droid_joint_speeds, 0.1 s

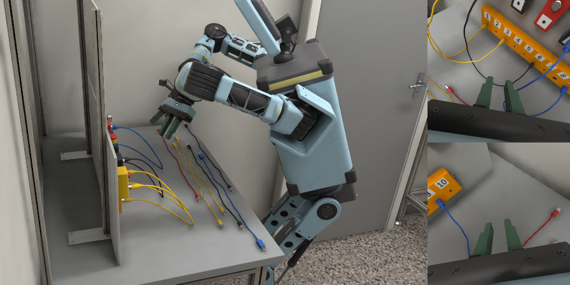R joints 133 18 -120 109 -122 70 -71, 564 -83 142, 65 -9 -75, -14 -99 0, 23. L joints 138 22 -113 116 -99 100 -38, 476 174 202, 39 52 -76, 81 -59 1, 23. Torso joints 446. Base. Camera 253 1518 848, 4 -90 -44, -99 -7 7

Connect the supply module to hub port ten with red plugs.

[-0.10, 0.10, -0.10, -0.13, 0.14, 0.43, 0.62, 0.79, -0.12, -0.02, -0.24, 0.15, 0.36, 0.05, 0.98, 0.79, 0.001, 0.000, 0.000, 0.00]
